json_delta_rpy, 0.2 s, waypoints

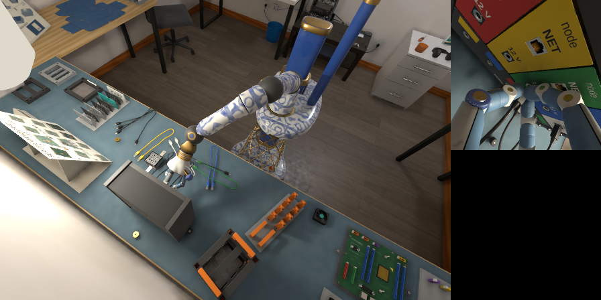R 764 -260 130, 73 -10 -68, 22 -90 37, 5, tips 0 -11 146, 5 3 143, -11 9 146. Base. Camera 962 40 953, -49 -18 -85, -45 89 7

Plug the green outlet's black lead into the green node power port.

{"arm": {"position": {"x": 4.0, "y": 0.3, "z": 0.1}, "rotation": {"roll": 0.1, "pitch": -1.8, "yaw": 0.0}, "grip": 0.00, "thumb": {"thumb_x": 0.0, "thumb_y": 12.9, "thumb_z": -6.9}, "index": {"index_x": -8.0, "index_y": -5.0, "index_z": -6.0}, "middle": {"middle_x": 16.0, "middle_y": -10.0, "middle_z": -10.0}}}
